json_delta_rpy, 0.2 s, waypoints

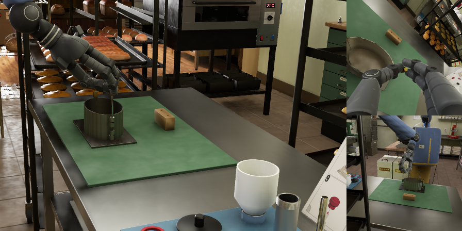R 697 -251 165, 72 -20 -66, 22 -84 50, 0, tips 0 -13 176, 15 3 175, -15 13 179. Camera 149 -1361 495, 53 79 -31, 84 -55 4

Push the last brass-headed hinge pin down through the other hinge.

{"arm": {"position": {"x": -0.8, "y": -0.4, "z": -1.3}, "thumb": {"thumb_x": 0.0, "thumb_y": 8.1, "thumb_z": -3.0}, "index": {"index_x": 0.0, "index_y": 0.0, "index_z": -0.5}, "middle": {"middle_x": 0.0, "middle_y": -13.7, "middle_z": -5.8}}}
